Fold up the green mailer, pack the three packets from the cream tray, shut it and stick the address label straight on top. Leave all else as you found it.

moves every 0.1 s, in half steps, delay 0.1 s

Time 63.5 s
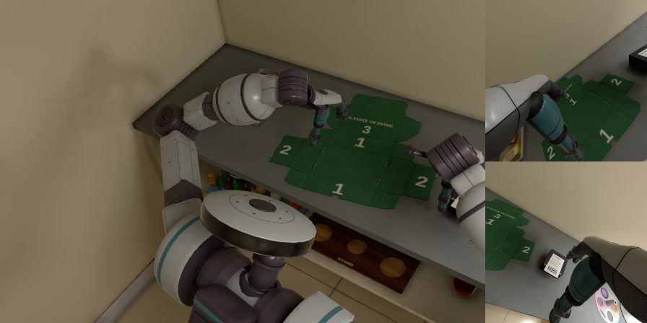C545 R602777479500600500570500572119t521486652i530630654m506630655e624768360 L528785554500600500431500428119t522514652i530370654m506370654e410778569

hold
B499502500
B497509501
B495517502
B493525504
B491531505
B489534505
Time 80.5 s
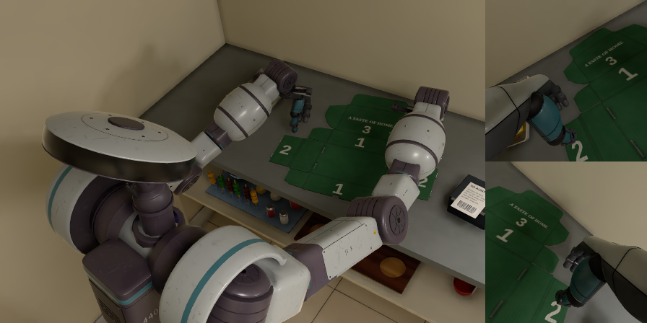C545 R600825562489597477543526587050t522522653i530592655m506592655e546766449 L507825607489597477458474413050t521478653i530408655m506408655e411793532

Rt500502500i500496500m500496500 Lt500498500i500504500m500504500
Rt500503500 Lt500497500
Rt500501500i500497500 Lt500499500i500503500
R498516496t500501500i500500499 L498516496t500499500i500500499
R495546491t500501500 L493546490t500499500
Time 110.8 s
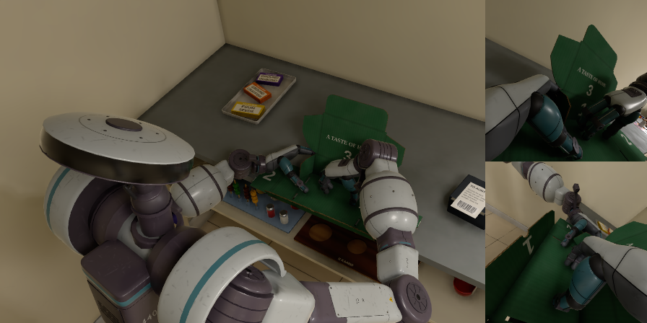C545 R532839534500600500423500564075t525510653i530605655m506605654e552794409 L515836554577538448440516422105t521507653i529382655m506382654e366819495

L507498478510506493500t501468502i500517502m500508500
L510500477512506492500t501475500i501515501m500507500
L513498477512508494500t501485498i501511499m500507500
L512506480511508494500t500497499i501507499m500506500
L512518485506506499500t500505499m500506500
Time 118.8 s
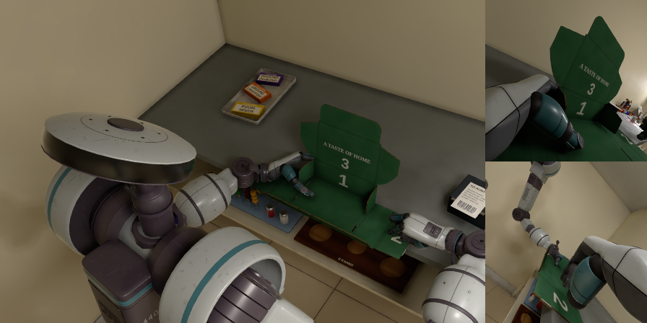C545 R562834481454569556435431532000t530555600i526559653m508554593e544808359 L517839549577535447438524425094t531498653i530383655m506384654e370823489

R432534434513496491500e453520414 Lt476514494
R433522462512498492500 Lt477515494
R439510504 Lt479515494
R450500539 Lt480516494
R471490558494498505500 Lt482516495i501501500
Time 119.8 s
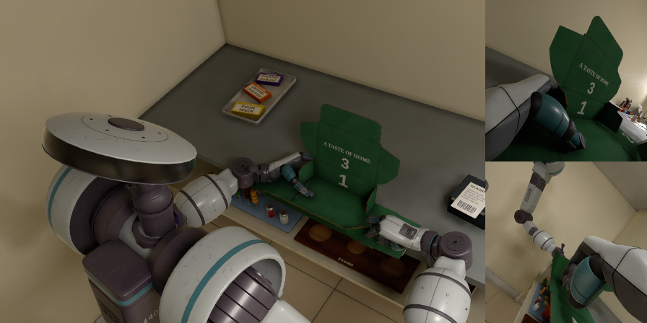C545 R551833492449570549439430537000t530555600i526559653m508554593e541811365 L517839549577536447438525426094t534498652i530384655m506384654e371823489

R485492566484502513500e511492557
R468488555488500508500 Li499500500
R450488539
R439494522 Li499499500
R437502508500502500500
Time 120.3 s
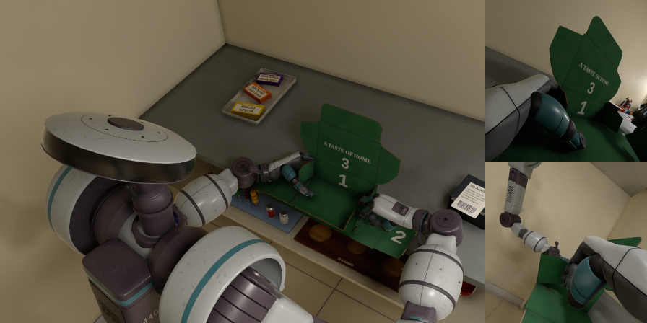C545 R540831504444571543443430543000t530555600i526558653m508554593e541811374 L517839549577536447438525426095t535499652i529383655m506384654e371823489

R441506499
R444512493
R452514491 Li501501500
R470510495
R498500501
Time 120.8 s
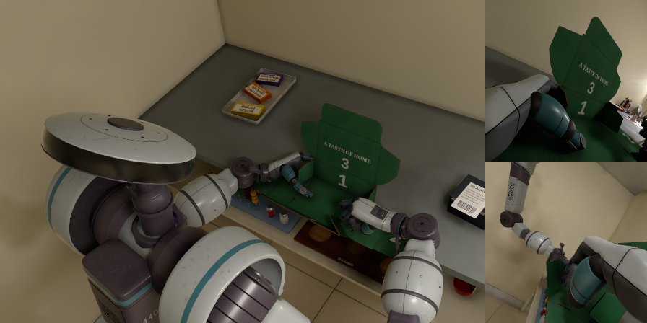C545 R530833503445571544444430543000t530555600i526559653m508554593e535815369 L517839549577536447437525426095t535500652i530384655m506384654e371823489

R532490506
R556482505
R570478491
R569478471501500502500
R568478449503506505500e520486460
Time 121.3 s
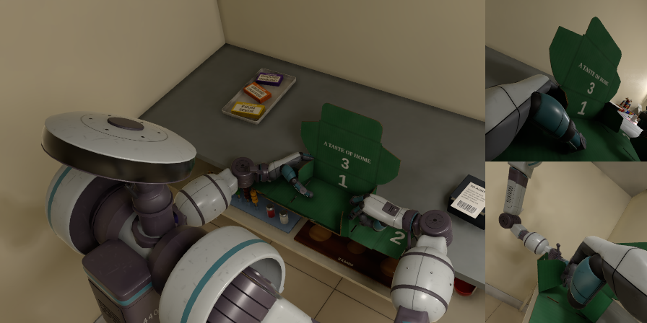C545 R542828501444570544444429543000t530555600i526559653m508554593e541811370 L517839549577536447437525426096t535500652i530384655m506384654e371823489

R561478430508512512500e502496434
R549490412516522519500e470514407
R532508405525530523500
R515538402529536526500
R503556411532538526500
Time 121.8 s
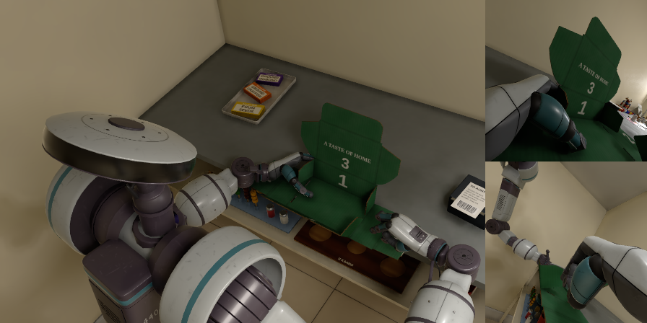C545 R553829479447551568467414539000t530555600i526559653m508554593e530815349 L517839549577536447437525426096t535500652i530384655m506384654e370823489

R499558428527532522500
R498544452520524517500 Li499500500
R500524478509514509500
hold
R501502502500500500500 Lt481512496
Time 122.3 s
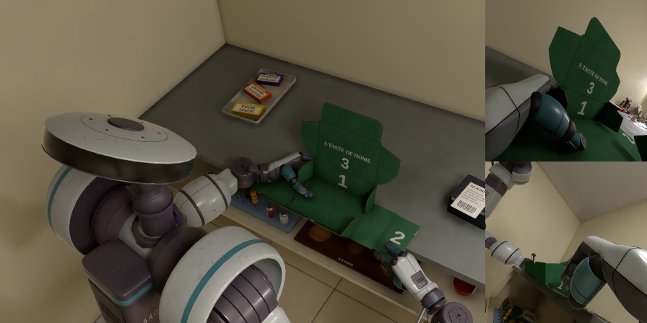C545 R553835470454538580481407532000t530555600i526559653m508554593e512822342 L517839549577536447437525426096t535501652i529383654m506384654e370823489

Li501500500
hold
Rt500500504i499504502m500500501
Rt498497524i498521505m499502516
Rt495474548i500546505m498519543
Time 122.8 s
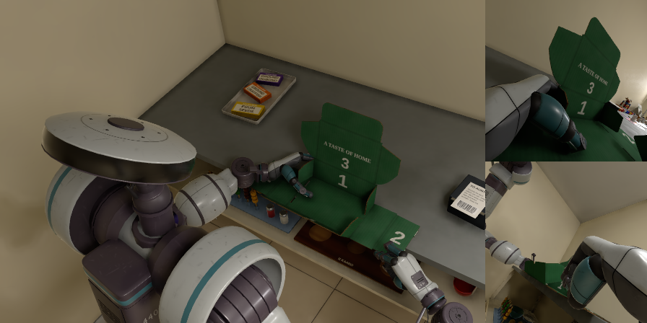C545 R553835470453538580481407532000t529554616i524574657m508554605e512822342 L517839549577536447437525426096t535500652i530383654m506384654e370823489

Rt493446547i503553501m497556555
Rt495442526i505544496m498569540
Rt497458504i504527495m500552515 Li500500501
Rt499481497m500525501
Rt499492498
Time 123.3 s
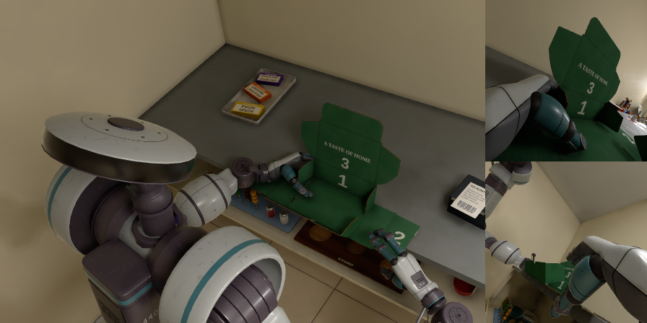C545 R553835470453538580481407532117t522490653i529627654m506627655e512822342 L517839549577536447437525426097t535501652i530382655m506384654e370823489

hold
Rm500501500 Li500502500
R497506499500502500500t500501500i501499500m500498500 L498516496508502498500
R483536489505508502500t500504501i501495500m500495500 L497514495512502494500
R467570479510516506500t500508501i500493500m500492500e433522492 L495510494520502490500t481512496
R458590475513518507500t500510501i500494499m500490500e415526497 L494508492523502488500i500500499
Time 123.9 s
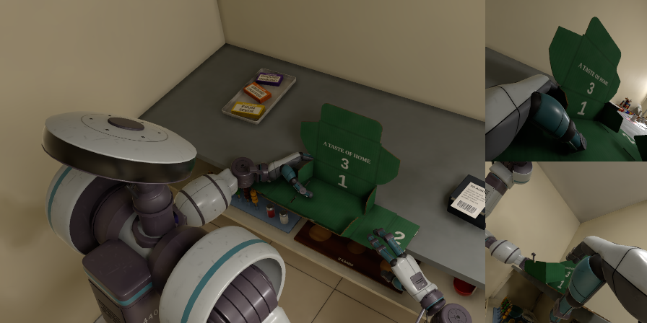C545 R551839469456536582482407531114t521489653i530620656m505626655e506824341 L517839549577536448438528427096t535501652i530384655m506384654e371824487

R463588476513520507500t500510500m500489500e422524506 L494508492523500488500
R474582489512516505500t500505500i500500499m500495500e439520522 L495512496518500491500
R487578500511514503500t500505500i500498500m500495500e462516535 Li501499500
R500568513508512503500i500498500m500499500e483514545
R507562521506510503500t500510501i500494501m500497500e496510549 L499518498508502498500
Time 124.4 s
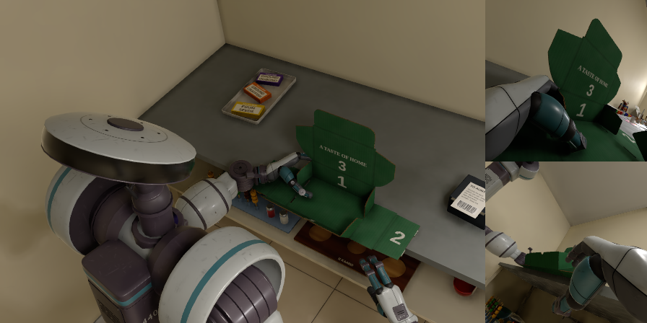C545 R544859466467524591491403522093t522502653i530615655m506614655e492829347 L516837548580535451440537429095t536499652i529384654m506384654e373826483

R509542531504506503500t500501500i500499500m500499500 Li501499500
R517520541t500502500i500499500m500499500
R518502547500500500500t500497499i500501499 Li501499500
R519492546t500498500
R515476537498502501500
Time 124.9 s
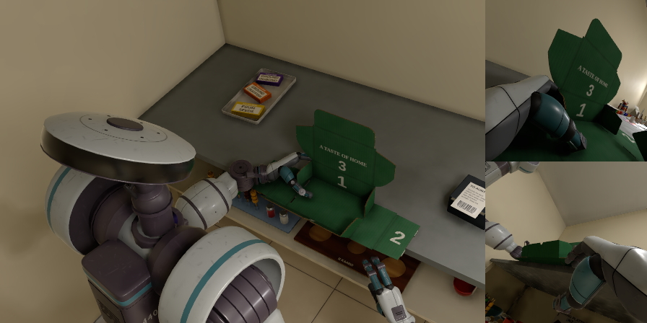C545 R548865476469520593493402519088t522504653i530613655m506613655e496830359 L516837548580535451440537429095t536500652i530384654m506384654e373825484

R510462524496502505500
R499454512495504516500e482502473
R493452504491504527500e469502462
R485456501486506539500m500501500e455504456
R481456503484506544500i500498500m500499500e448502452 Lt480513496
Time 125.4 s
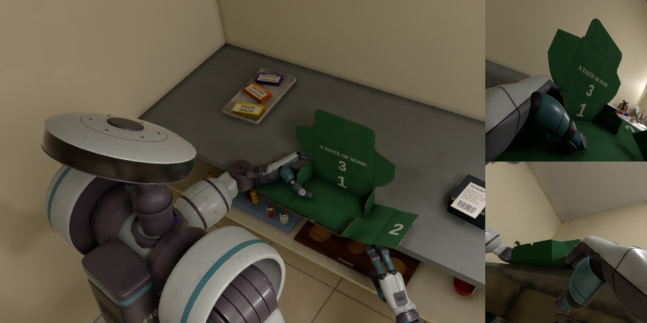C545 R548856479469521593506403524089t521503654i530613654m506612655e491831354 L516838548579535451440537429095t536499652i530384654m506384654e373825484

R476458506485506548500e447498451
R474454507485506548500t500507500i500497500m500497500
R474452511483506545500t500513500i500494500m500495499
R478456514483502540500t501517500i500492500m500493499
R483460515483496532500t501524498i500486499m500489499 Li502499500
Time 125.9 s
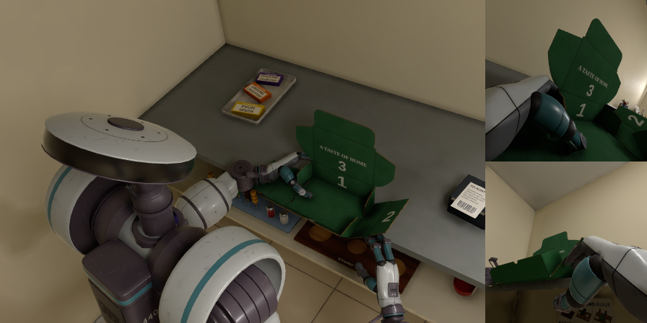C545 R543845481465522591544418537072t522513654i529602655m506608654e482829341 L516838548579535451440537429095t536499652i530384655m506384654e373825484

R488466515483490524500t501521497i500487499m500489499
R492472515484490517500t499489500i501508500m500501501e557480462 Li501499500
R491478514488492515500t499487501i501509501m500499501e550482470
R489480514495500512500t499485501i501514501m500503501 Lt480513496
R485486515502510512500t500492500i501512500m500504500
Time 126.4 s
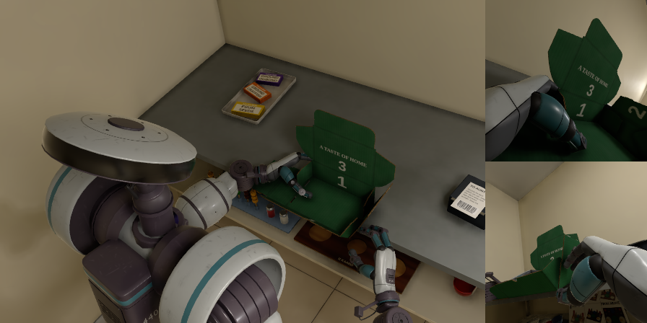C545 R540837484455525586557434549062t521517653i529600655m506600654e492825333 L516838548579535450440537429096t536500652i530383655m506384654e373825484

R483488515506518512500t500490500i501515499m500509500
R483490515508522512500t500489500i501515499m500510500 Lt480512496
R485486515508524512500t500491500i501513499m500509500 Lt480513496
R486484516506524511500t500499500i501503500m500501500 Lt480512496
R490472516499520512500t500499500i501500500m500501500 Lt480513496
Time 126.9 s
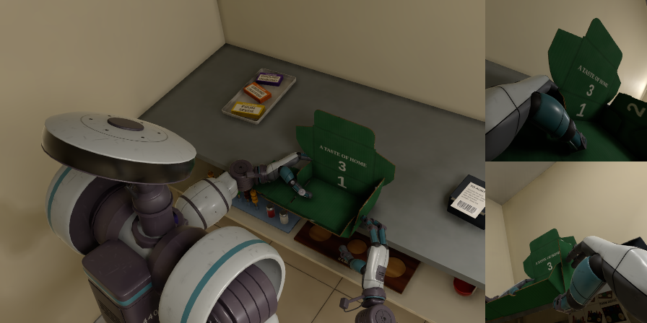C545 R537833487467517593570438536091t521504653i530620654m506612654e473829338 L516838548579535450439537429096t536500651i530383655m506384654e373825484

R493460517496516509500t500502500i500498501m500498500 Lt480512496
R498460514494512505500t500505500i500493501m500496500e503496485 Li500501500
R500468513496512500500t500505500i499491501m500495500e504498491 L498514496511500494500t480513496
R503478514498510496500t500499500i500490500e494502505 L498512496514500493500
R503484514501508493500i500495500m500496500e476506524 L495512496518500491500t480512496
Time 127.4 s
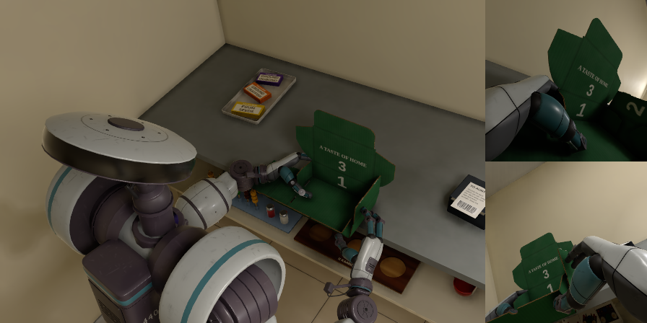C545 R536825491478518596577442528081t521508653i530611655m506607654e470829336 L516837548580535451440538430095t536500651i530384655m506384654e373826483

R503492514504504487500i500496500m500495500e467510537 L495512496518500491500t480513496i501499500
R502496512507502483500i500495500m500495500e466510542 L497514495516500492500
R500500513508500480500e472510542 L498516496t480513497
R502498512507500483500i500495500 L498518496511500494500
Rt501506501m500498500 L499518498t482514497
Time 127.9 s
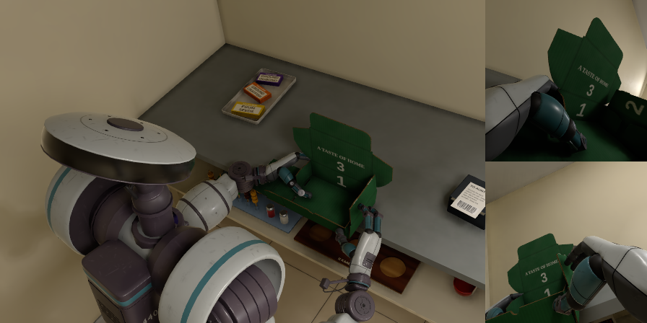C545 R537822494483516597568431523077t521504653i529603655m506601655e463831345 L516836548581535453442544432095t537499651i530384655m506384654e375827480

R500502504503500496500t500507501 Lt482513496
Rt500508500i500498500m500498500 Lt482514496i501499500
R500500504
Rt500505500i500497500m500498500
Rt500505500i500496500m500497500
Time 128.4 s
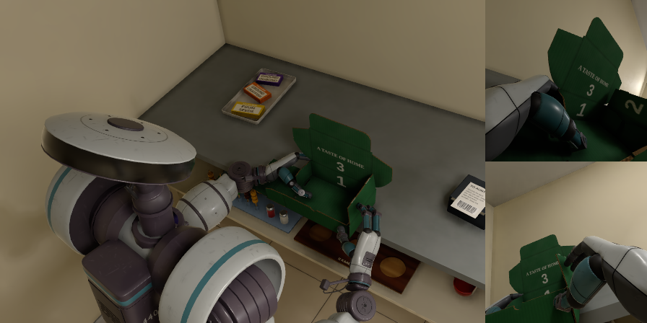C545 R537822494484515597567430522069t521510653i529601655m506599655e462831347 L515836548581535453442545432095t537499652i530383655m506384654e375827481

Rt500505500i500496500m500497500
R502500504499496498500t500506500i500496500m500497500
R497500506495484487500t500506500i500496500m500497500
R493498508491472473500t500506500i500496500m500497500
R491498509488464468500t500506500i500495500m500497500
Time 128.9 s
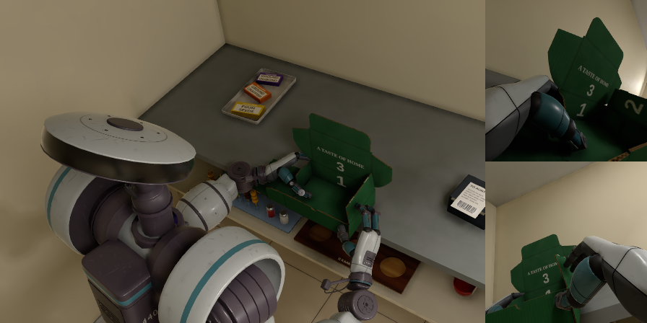C545 R536822495478518596562426528061t521514654i529597655m506594654e472831344 L515836548581535453442545432094t537499652i530383655m506384654e375827480

R489498510483460468500t500506499i501495499m500497499
R489496513482460469500t500505499i501495499m500496499e663464468
R489496514481460472500t500505500m500501500e665454480
R489502517477462473500t500505500i500494500m500496500e662446491
R491506518472464476500m500499500e662434500
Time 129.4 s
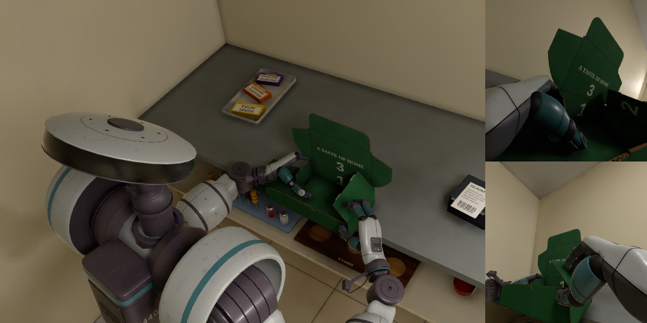C545 R533822496456539581528420553049t522522653i530591654m506591654e510822337 L515836548581535453442545432094t537499652i530383655m506384654e375827480

R491510518465468480500t500505499i500496500m500494500
R493510517459474481500t500502500m500495500
R494512514454482481500
R496514513453488479500t499500500
R497512511456494476500
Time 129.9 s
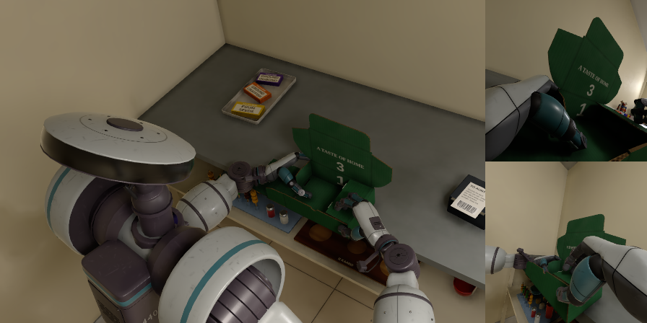C545 R530825499451569553501440580041t522525653i530586654m506588654e548799339 L515836548581535453442545432095t537499652i530383655m506384654e375827480

R496510509457498473500i500503501m500503501
R495508507459502469500m500504501
R497508506464502469500t500499500i500504500m500505500
R498506505470500473500t500495501i500506500m500507500
R502506504479498477500t500492501i500509500m500510500
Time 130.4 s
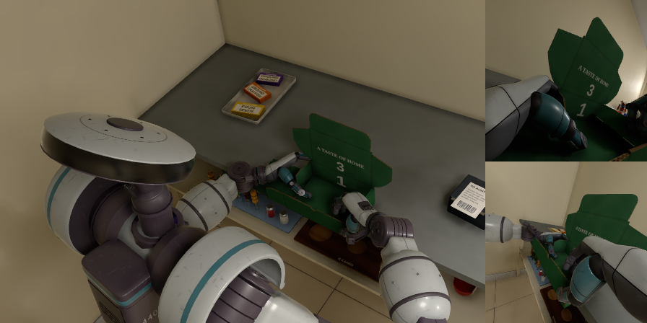C545 R530828499472593523488473596048t522524653i530591655m506594654e564786349 L515836548581535453442545432095t537499652i530383655m506384654e375827481

R503504501485496479500t500490500i500510500m500512500
R503504496487494480500m499510500
R503502496488492481500
R503504496489490483500t500505500i500498500m499503500
R504506498489488483500t500507500i500495500
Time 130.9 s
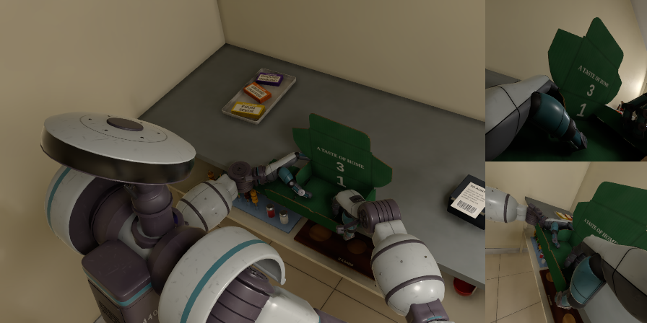C545 R531829497487599511479486597068t522516653i530601655m506609654e566784355 L515836548581535453442545432095t537499652i530383655m506384654e375827480

R504506500488484481500i500495500 Li500500499
R505506504491476482500t500504500i500495500
R506506508493470481500t500501500i500499500m500498500
R508506507493466481500t500503500i500498500m500498500 Li501499500
R507506510493466481500
